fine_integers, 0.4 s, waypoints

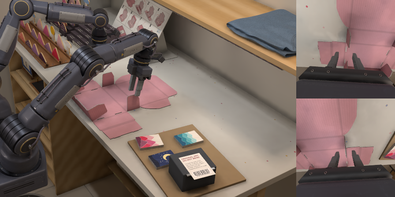R 567 -121 92, -24 1 -97, -1 -100 0, 40. L 520 110 108, -7 0 -100, -1 -100 0, 44. Base. Camera -262 -1525 1043, 46 72 -52, 85 -53 2
56725,-12114,9227,-31139,152,3816,4000,52046,11036,10777,-31391,123,1169,4364,0,0,0

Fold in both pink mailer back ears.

56619,-12284,8627,-31140,138,3818,4000,52048,11086,10753,-31387,134,1215,4409,-4,8,0
